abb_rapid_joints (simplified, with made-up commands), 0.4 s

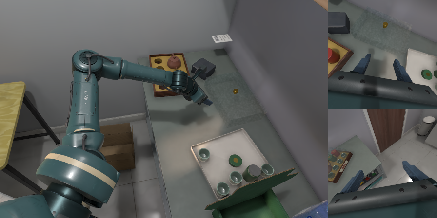R joints -8 89 26 132 -113 66 45, 455 -351 934, 77 2 -63, 3 -100 1, 110. L joints 69 123 -89 101 -109 35 40, 262 730 801, 47 48 -74, 71 -71 -1, 65. Torso joints 215. Base. Camera 275 107 1479, -18 58 -79, 95 33 2
T_ROB_R: MoveAbsJ [-8.2,89.1,25.7,132.0,-113.2,65.6,44.7], v10, fine, tool0;
T_ROB_R: g_MoveTo 110.0;
T_ROB_L: MoveAbsJ [69.1,123.1,-88.8,101.4,-109.3,34.6,39.6], v10, fine, tool0;
T_ROB_L: g_MoveTo 64.7;
Set_torso [215.2];
Set_base [0.0,0.0,0.0];

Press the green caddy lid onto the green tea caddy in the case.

T_ROB_L: MoveAbsJ [68.8,117.4,-86.9,108.2,-113.8,32.7,39.9], v300, fine, tool0;
